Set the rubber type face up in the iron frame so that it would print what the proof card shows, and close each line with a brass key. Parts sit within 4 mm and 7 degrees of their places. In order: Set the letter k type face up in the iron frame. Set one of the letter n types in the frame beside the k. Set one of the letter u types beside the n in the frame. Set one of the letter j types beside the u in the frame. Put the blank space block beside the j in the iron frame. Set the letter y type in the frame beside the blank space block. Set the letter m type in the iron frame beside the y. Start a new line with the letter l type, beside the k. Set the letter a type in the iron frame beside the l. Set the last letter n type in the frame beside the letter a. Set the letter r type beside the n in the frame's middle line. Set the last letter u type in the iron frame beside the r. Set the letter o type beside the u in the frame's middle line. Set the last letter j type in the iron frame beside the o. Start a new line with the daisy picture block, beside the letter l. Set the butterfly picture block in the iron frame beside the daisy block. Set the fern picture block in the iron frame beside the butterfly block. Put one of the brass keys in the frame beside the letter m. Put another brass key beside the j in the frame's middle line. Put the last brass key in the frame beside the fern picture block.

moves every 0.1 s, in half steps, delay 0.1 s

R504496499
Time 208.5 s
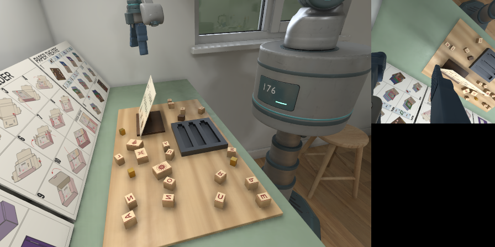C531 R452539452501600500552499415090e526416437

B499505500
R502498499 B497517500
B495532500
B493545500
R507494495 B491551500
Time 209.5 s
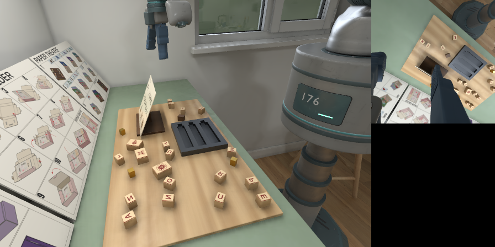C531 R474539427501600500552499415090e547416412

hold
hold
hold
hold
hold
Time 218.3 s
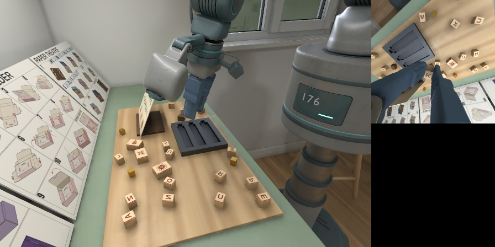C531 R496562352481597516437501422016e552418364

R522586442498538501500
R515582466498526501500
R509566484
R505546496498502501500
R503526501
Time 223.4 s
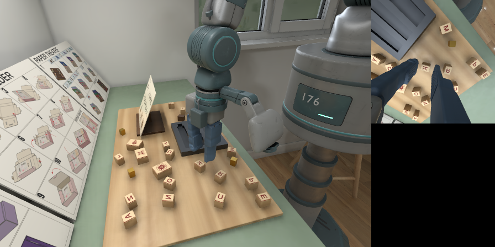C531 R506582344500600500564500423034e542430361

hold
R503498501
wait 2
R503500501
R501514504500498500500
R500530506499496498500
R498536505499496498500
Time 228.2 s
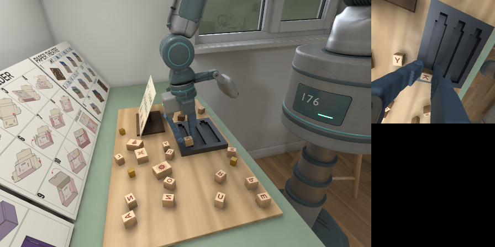C531 R496587372513599503596487523023e531438379

R500502494499500507500
R503502492497500514500
R505502491496500517500
R506502493497500514500
R506500498
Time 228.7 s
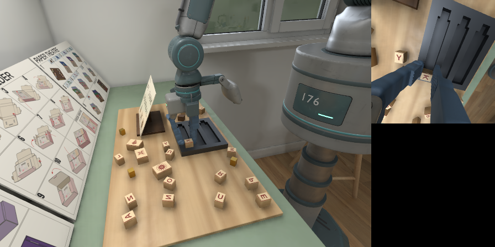C531 R496588370502600500597498523023e532436379

R506498498499500503500
hold
hold
R506498500499500498510
R508498499499500498506
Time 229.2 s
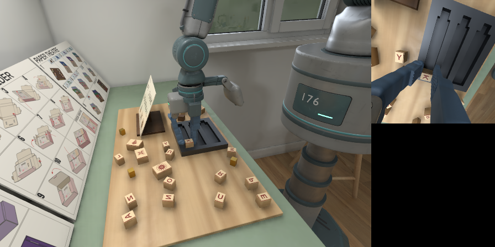C531 R496589370501600500597499523023e533436379

R508498499
hold
hold
hold
hold
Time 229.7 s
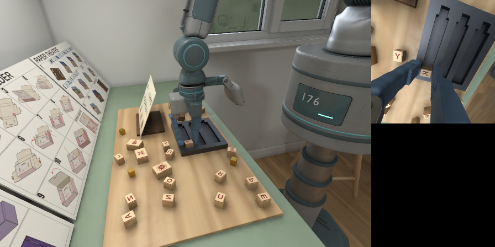C531 R497589370501600500597499523029e533436379

hold
R503474497501502502500
R503452486501504502505
R496452452500510500500
R486470415499516498500
R479484392500518500500
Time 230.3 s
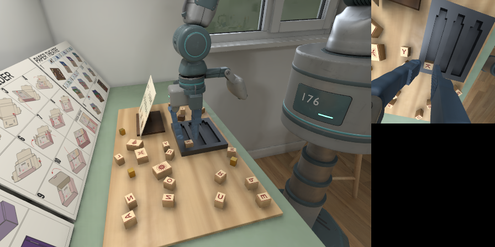C531 R496581363501600500598499518032e537431373

R478494386500520500500
R477498384498520501500
R478500386498518501500
R478502390498518501500
R481504398498518501500
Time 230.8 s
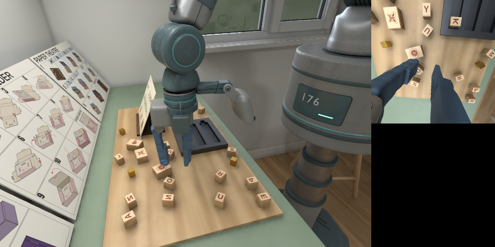C531 R489580333501600501600499500034e539439356

R484506418498516501500
R488508442498512501500
R495506472
R499502492
hold
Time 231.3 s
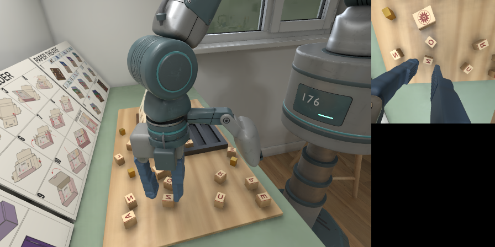C531 R486583316501600501599499489034e539446349

R501498502498500501500
hold
hold
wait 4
R501498504
hold
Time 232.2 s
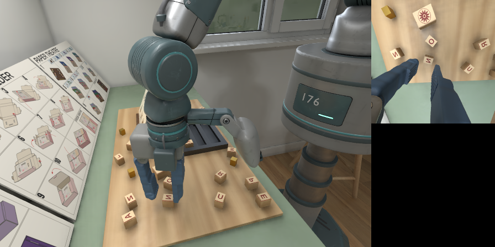C531 R486583316501600500599499489034e539446350

hold
hold
R501510502
R501526504
R500536504
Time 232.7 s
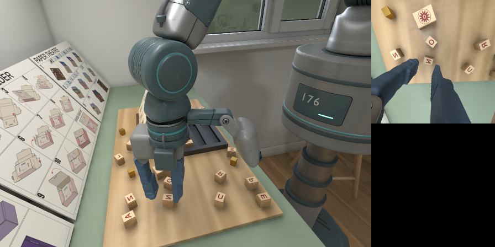C531 R485585317501600500599499489034e538448349

R497534503
R494522502
R496510501
R499500503
R501498502
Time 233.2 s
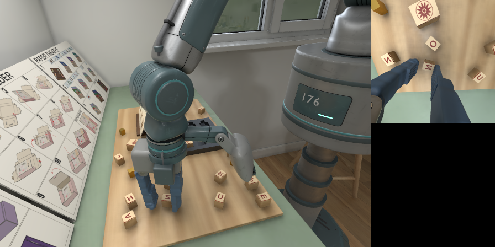C531 R484591317501600500599499489034e536452349

R501498502500500500480
hold
hold
hold
hold
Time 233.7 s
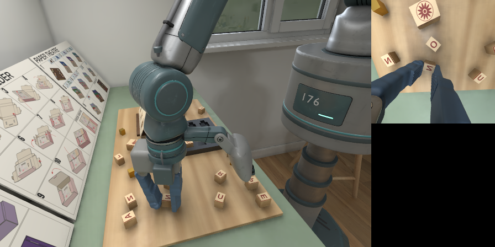C531 R484591317501600500599499489023e536453349

hold
R502472499
R501450504500506500500
R503446518499532498500
R506460536499560496500
R506474552499578496500
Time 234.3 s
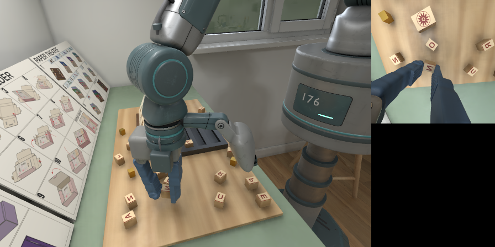C531 R484583320501600499596498472023e538444353

R507484562499586496500
R510490567498588494500
R508492568497588497500
R509496570497588499500
R509496570497588499500
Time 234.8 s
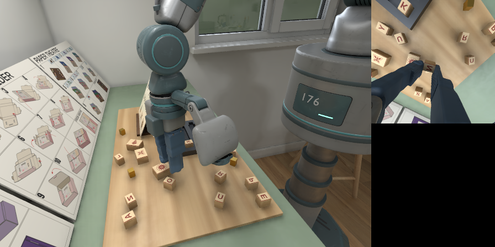C531 R486580337503600496545495411023e536437364

R509498572497588499500
R507498572497590499500
R507500572498590501500
R507500571496588501500
R508500568497588503500
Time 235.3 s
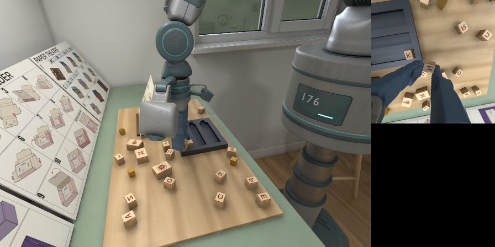C531 R488580356498600492462492408023e535432376

R507502566499588503500
R507502562499586503500
R507504555499580503500
R505504539501562504500
R503504525503544501500
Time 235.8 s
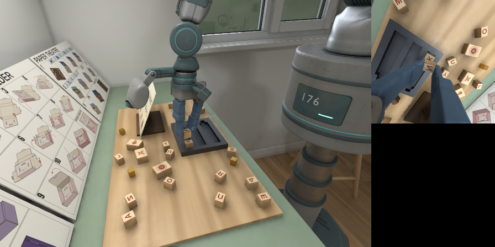C531 R489581373491599494408489462023e535430384

R504502511503524501500
R504502505
hold
hold
R502496499
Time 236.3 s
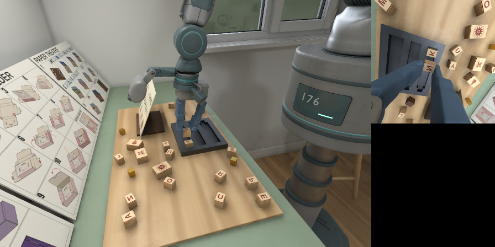C531 R489583375489599498403489476023e535431384

R502496499498502501500
hold
R503498501500500500500
hold
hold
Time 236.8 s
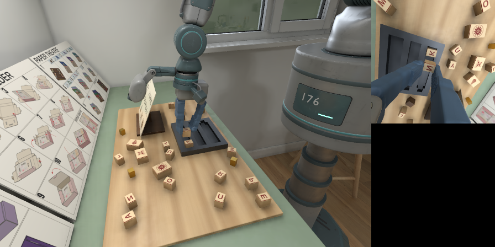C531 R489583375489599497403489477023e535431384

hold
hold
R503496497
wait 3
R503512497
R504524494
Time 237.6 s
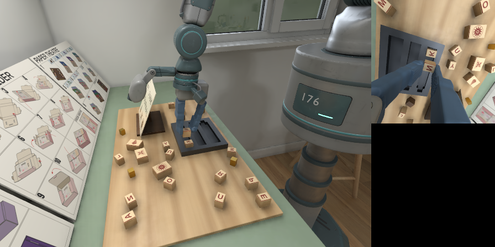C531 R489583375489599497403489477023e534432383

R502522495
R504512499
R508504499
R510500498
R507502495501500493500
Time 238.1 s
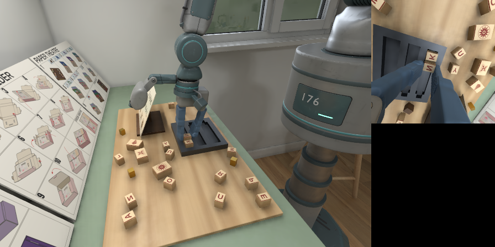C531 R490587374489599497403488477023e533434382

R506504493503500486500
R505504491504500483500
R503504492503500486500
hold
R501498497501500497500
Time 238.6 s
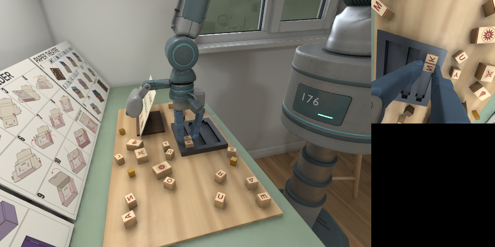C531 R490589373501600500403501477023e531438381

R501498497500500500500
hold
hold
R499496498500500500510
R499496498500500500506
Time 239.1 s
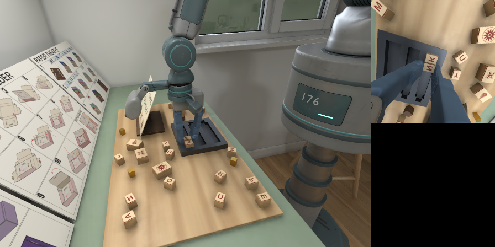C531 R490589373501600500403501477023e531438381

R499498498
hold
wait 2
R502496499
hold
hold
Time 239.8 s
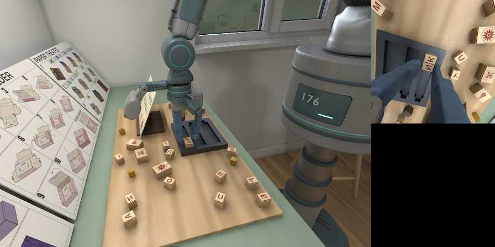C531 R489589372501600500403501477029e531438381

hold
R503476497
R504454490500496500505
R517454461500480500500
R531470427500464500500
R538482405500458500500
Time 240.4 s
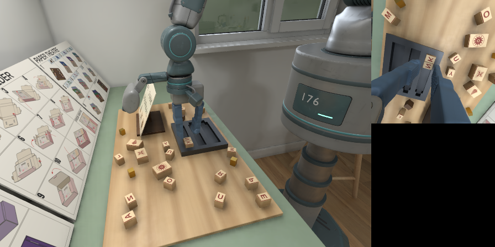C531 R491581367501600500406501467033e536432376

R540490400500458500500
R539496398498460501500
R539498398497460499500
R539500398497460499500
R540502400498460501500
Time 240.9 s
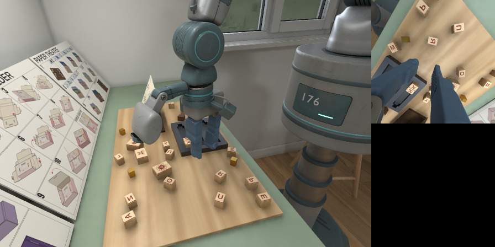C531 R501580339501600500425501433034e543432358

R539504405500460500500
R535504411499462498500
R529506428497466499500
R521506451497474499500
R512504476497486499500
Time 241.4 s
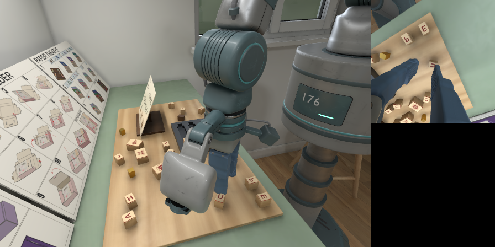C531 R510582316501600501453501412034e549435345

R503502492
hold
hold
hold
hold
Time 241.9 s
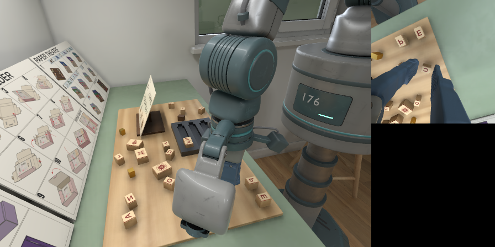C531 R511583314502600500456500410034e549436345

hold
hold
hold
R500498504
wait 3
R501512502501498502500
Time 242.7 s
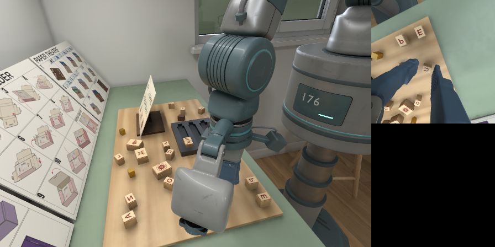C531 R510583315502600500456500410034e549436345

R499526503
R499534503
R502534506
R506524509
R505510507
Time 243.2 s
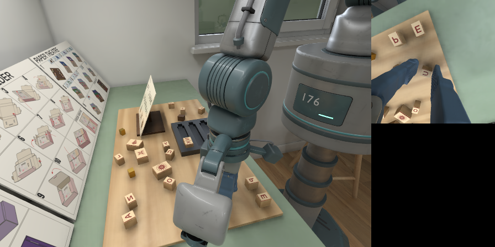C531 R511591315501600500457501410034e546442343

hold
hold
R501496502500500500480
hold
hold
hold
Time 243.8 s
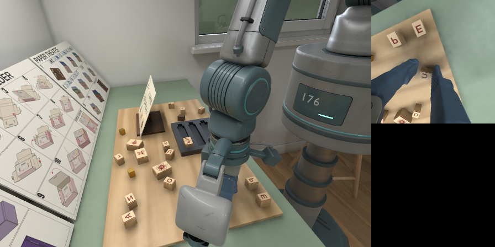C531 R511591316501600500457500410023e546442343

hold
hold
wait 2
R501472502
R500448506500494500500
R495446530498464501500
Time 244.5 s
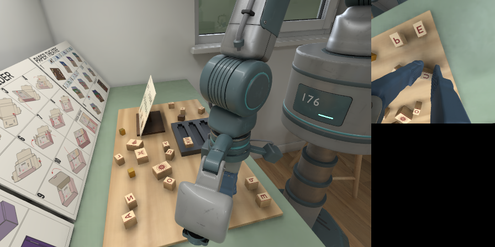C531 R511586316501600500459500409023e547437345

R486460557496434501500
R479474582496416500500
R475484594496408500500
R476492602496406500500
R475494605497404499500
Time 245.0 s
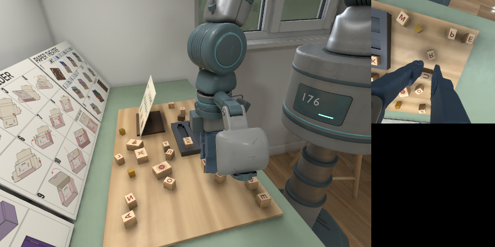C531 R505580337502600495533495406023e543430360

R474498607499404498500
R474500607499404496500
R476502607499404496500
R477504604500404496500
R478506597503408497500
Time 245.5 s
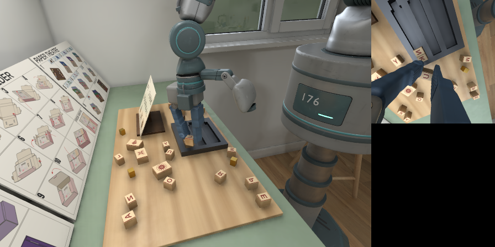C531 R498580366510599496594489469023e535431379

R480506585503416497500
R488504561503432497500
R492504540504450499500
R497504519503472501500
hold
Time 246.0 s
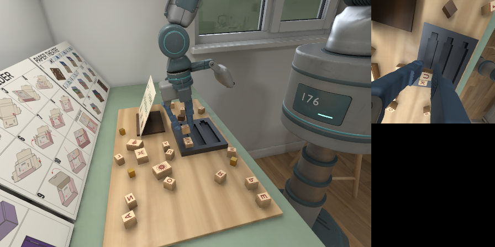C531 R494582381513599502597487523023e532434386

hold
R502498499
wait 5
R504496499
hold
R503498497
hold
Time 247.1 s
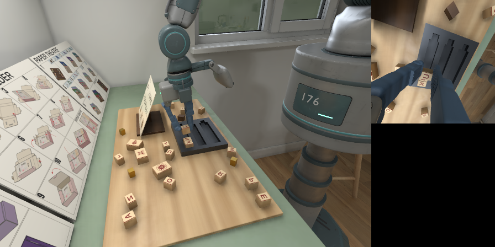C531 R494582381512599502596487523023e532434386

hold
R502510499
R504522499
R503522497
R501512497
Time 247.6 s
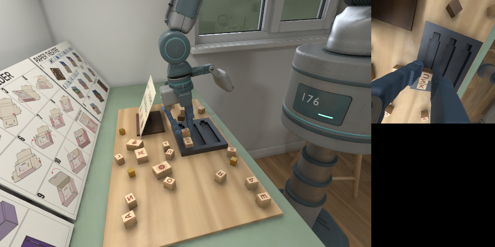C531 R494586380512599502596487523023e530437385

R499504496
R498500494
R500502494500500506500
R503502492497500514500
R505502491496500517500
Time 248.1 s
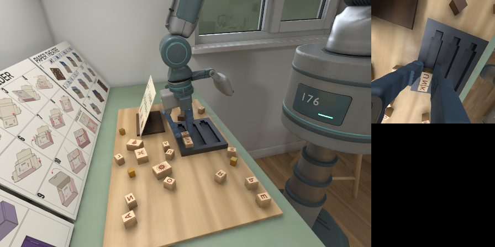C531 R494588379508600502597492523023e531437384

R506502493497500514500
R505500496497500508500
hold
R506498498500500500500
hold
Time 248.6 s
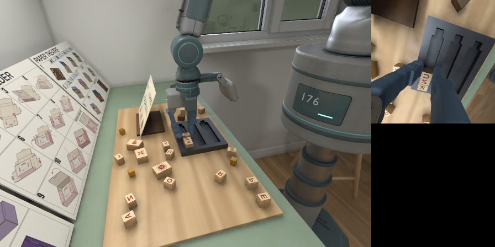C531 R494589378501600500597499523023e531436384

hold
R506498498499498498510
R508498499499498498506
hold
hold
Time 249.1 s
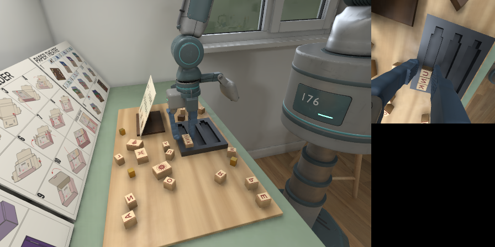C531 R495589378501600500597499523029e532436384

hold
hold
hold
R506474504
R510452513499496503505
R517452547499482503500
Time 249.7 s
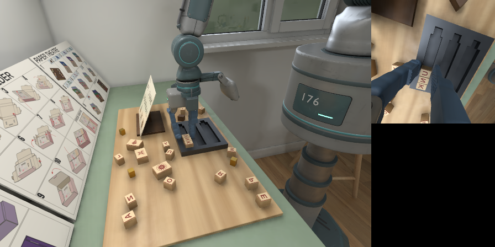C531 R495585379501600500597499524029e534431386

R524470581500468500500
R528484603502462499500
R529492611502462499500
R532498612502464499500
R531500610502464499500
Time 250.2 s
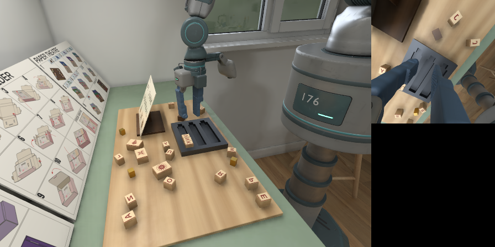C531 R502580403501600499585500552034e537426404

R530502607503464501500
R527504601503466501500
R524508581503472501500
R516508556502478499500
R509506529502486499500
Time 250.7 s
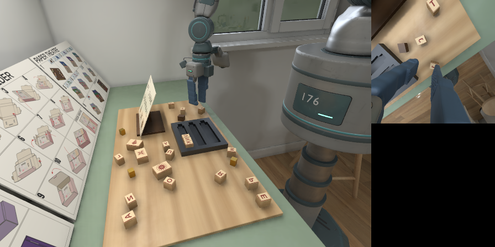C531 R508582429500600499566501575034e540427421

hold
R503500501
hold
hold
hold
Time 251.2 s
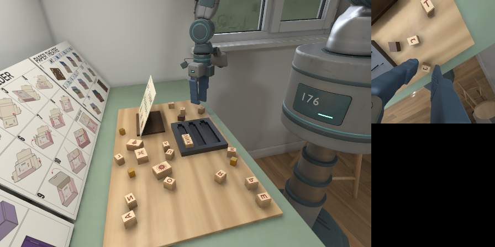C531 R509582431501600499563500578034e540428422

hold
R500512500500502500500
R499528498500506500500
R499536496
R499534496
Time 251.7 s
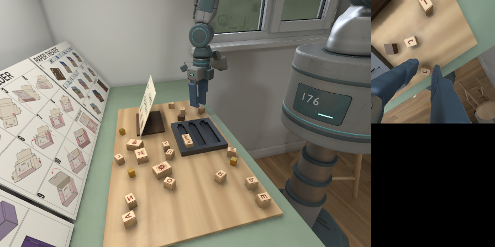C531 R508588431501600499565500576034e536432423

R499522496
R498508494
R500500496
hold
hold
